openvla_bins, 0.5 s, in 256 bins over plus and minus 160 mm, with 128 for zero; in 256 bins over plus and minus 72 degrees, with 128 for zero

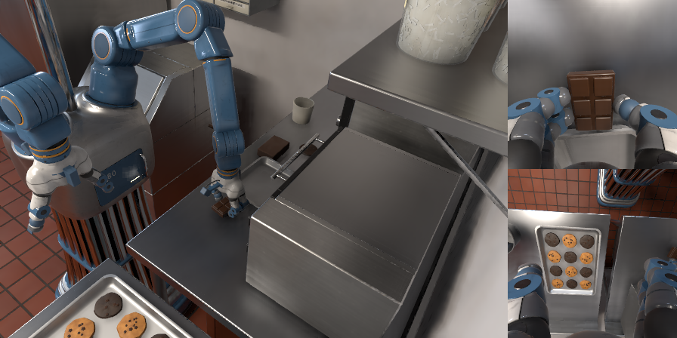R -347 59 719, -6 75 66, 58 -51 63, 115, tips 0 -72 116, 15 70 117, -15 70 117. L -78 97 1114, -6 75 66, -73 -48 49, 46, tips 0 35 116, 15 -34 117, -16 -34 117. Camera 853, 6 -75 -66

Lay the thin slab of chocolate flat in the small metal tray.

128 128 128 128 128 128 255 128 128 128 128 128 128 128 128 128 180 78 167 129 123 123 69 128 128 128 128 128 128 128 128 128
